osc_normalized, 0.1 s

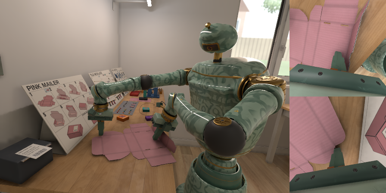R 677 -88 16, 2 0 -100, 97 -23 2, 0. L 428 11 16, 30 -28 -91, -95 -3 -30, 0. Base. Camera 684 625 377, -29 -93 -24, -96 29 5

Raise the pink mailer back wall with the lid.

[-0.014, -0.001, 0.071, 0.000, 0.000, 0.000, 1.00, 0.000, 0.000, 0.000, 0.000, 0.000, 0.000, 1.00, 0.000, 0.000, 0.000]
